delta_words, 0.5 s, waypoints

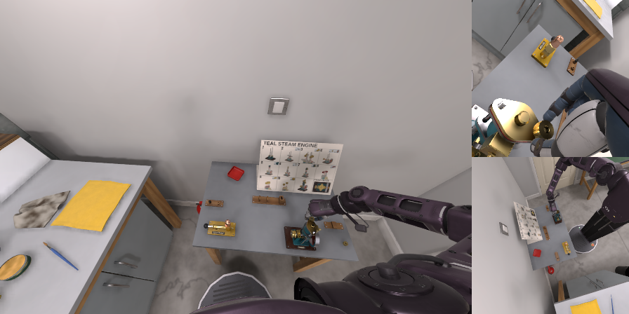R 301 634 232, 0 100 1, -99 0 13, 11, tips 12 23 104, 13 56 106, 6 37 53, -8 34 47, -19 34 43. Base. Camera 827, 0 75 66, 100 0 0

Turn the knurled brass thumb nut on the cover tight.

R away 1 tipnear 1 ccw 61 close 11t502512497i501487496m500499507r500500505l501500505 B500500500
